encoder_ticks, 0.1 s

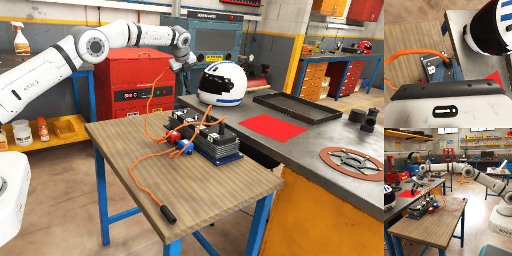R joints -22 55 38 17 59 -76, 802 366 254, 34 41 -85, 93 -2 36, 21. Torso joints 453. Base. Camera 338 -698 530, 40 82 -41, 91 -41 8
1793,2672,2478,2239,2724,1183,21,453,0,0,2048

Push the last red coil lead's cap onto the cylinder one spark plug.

1811,2663,2528,2297,2692,1239,0,453,0,0,2048
